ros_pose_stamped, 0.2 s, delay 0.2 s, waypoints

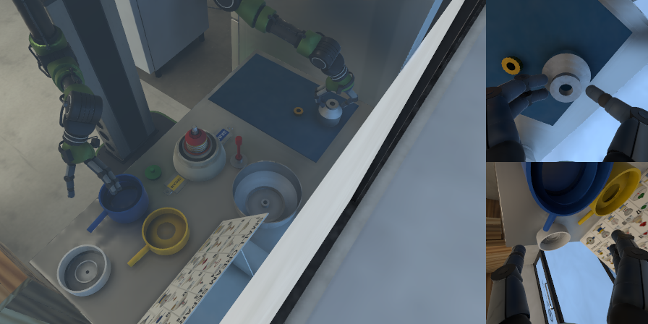R 397 -435 944, 54 -36 -76, 80 51 32, 126, tips 0 -75 146, 12 74 147, -12 74 147. L 763 309 853, 0 0 -100, 90 43 0, 52, tips 0 35 132, 12 -34 133, -12 -34 133. Base. Camera 1004 -580 1844, -31 44 -85, 81 58 1
right_pose: {position: {x: 0.3967, y: -0.4351, z: 0.9436}, orientation: {x: 0.495, y: 0.798, z: -0.011, w: 0.344}}
right_gripper: {position: 0.1261}
right_thumb: {thumb_x: 0.0000, thumb_y: -0.0749, thumb_z: 0.1456}
right_index: {index_x: 0.0115, index_y: 0.0737, index_z: 0.1467}
right_middle: {middle_x: -0.0115, middle_y: 0.0737, middle_z: 0.1467}
left_pose: {position: {x: 0.7631, y: 0.3091, z: 0.8531}, orientation: {x: -0.535, y: -0.845, z: 0.001, w: 0.001}}
left_gripper: {position: 0.0518}
left_thumb: {thumb_x: 0.0000, thumb_y: 0.0352, thumb_z: 0.1322}
left_index: {index_x: 0.0115, index_y: -0.0338, index_z: 0.1334}
left_middle: {middle_x: -0.0115, middle_y: -0.0336, middle_z: 0.1334}
base: {forward: 0.0000, left: 0.0000, turn_left: 0.000}

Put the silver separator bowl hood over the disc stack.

right_pose: {position: {x: 0.3965, y: -0.4360, z: 0.9432}, orientation: {x: 0.492, y: 0.800, z: -0.010, w: 0.344}}
right_thumb: {thumb_x: 0.0000, thumb_y: -0.0748, thumb_z: 0.1456}
right_index: {index_x: 0.0115, index_y: 0.0736, index_z: 0.1468}
right_middle: {middle_x: -0.0115, middle_y: 0.0736, middle_z: 0.1468}
left_pose: {position: {x: 0.7628, y: 0.3092, z: 0.8485}, orientation: {x: -0.535, y: -0.845, z: -0.001, w: 0.000}}
left_gripper: {position: 0.0525}
left_thumb: {thumb_x: 0.0000, thumb_y: 0.0356, thumb_z: 0.1326}
left_index: {index_x: 0.0115, index_y: -0.0345, index_z: 0.1337}
left_middle: {middle_x: -0.0115, middle_y: -0.0339, middle_z: 0.1335}
base: {forward: -0.0001, left: -0.0001, turn_left: 0.000}
